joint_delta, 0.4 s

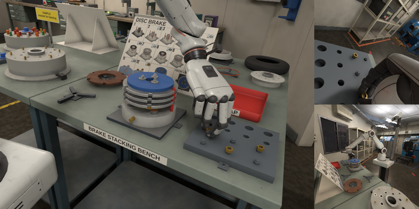R joints 29 37 93 -64 84 106, 474 -395 923, -5 -3 -100, -74 -67 6, 9, tips 22 51 176, 34 81 178, 9 83 178, -14 57 87, -30 57 78. Torso joints 562. Base. Camera -93 -377 1264, 86 22 -46, 28 -96 7

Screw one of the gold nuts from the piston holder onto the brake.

R493459511490516459491t500505499i500497499m500496499r499501495l500502495 B500500500
